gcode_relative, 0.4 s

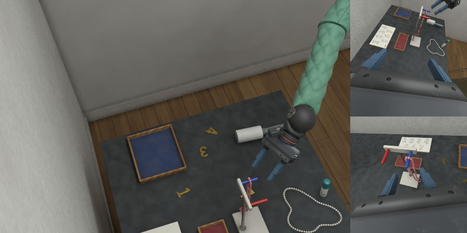R 666 -335 282, 70 31 -64, 40 -92 0, 57. L 756 95 346, 10 -81 -58, -99 -9 -5, 110. Camera 1057 430 1760, -10 -58 -81, -96 28 -8

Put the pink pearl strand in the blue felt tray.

T1 G91 G1 X28.8 Y5.9 Z-39.3 A0.0 B0.3 C0.6 S54.0
T2 G91 G1 X0.2 Y-0.4 Z-0.1
